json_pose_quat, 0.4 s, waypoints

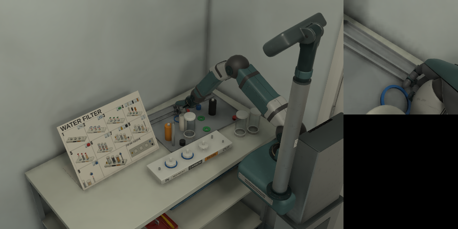R 719 44 9, 2 13 -99, 99 -14 0, 39, tips 15 10 114, 15 84 115, 6 43 74. Base. Camera -696 1084 1378, 65 -46 -61, -58 -81 -1
{"arm": {"position": [0.719, 0.044, 0.009], "rotation": [0.043, -0.752, -0.656, -0.047], "gripper": 0.039, "thumb": [0.015, 0.010, 0.114], "index": [0.015, 0.084, 0.115], "middle": [0.006, 0.043, 0.074]}, "base": [0.000, 0.000, 0.000]}

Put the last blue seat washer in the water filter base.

{"arm": {"position": [0.719, 0.044, 0.001], "gripper": 0.031, "thumb": [0.016, 0.015, 0.107], "index": [0.016, 0.079, 0.108]}}
